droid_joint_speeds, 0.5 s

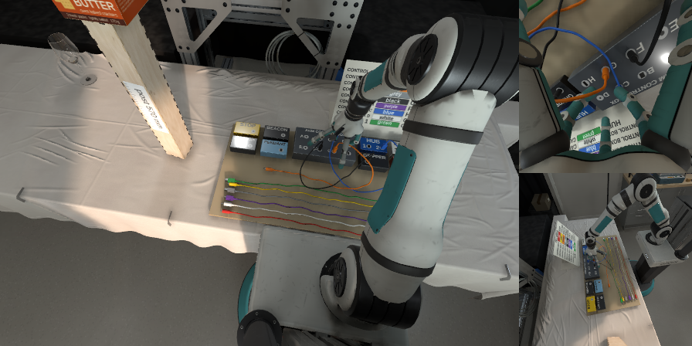R joints 2 35 107 0 38 -3, 576 -15 133, 0 0 -100, 100 1 0, 135, tips 0 -118 127, 112 -36 129, 13 18 147, -50 69 147, -21 -7 147. Torso joints 662. Base. Camera 7 197 870, 46 8 -88, 17 -99 0

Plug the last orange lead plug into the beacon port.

[-0.26, -0.29, 0.15, -0.01, 0.16, -0.95, 0.14, 0.000, 0.000, 0.000, 0.000, 0.000, 0.000, 0.000, 0.000, 0.000, 0.000, 0.000, 0.000, 0.000, 0.000, 0.000, 0.000, 0.000, 0.000, 0.000]
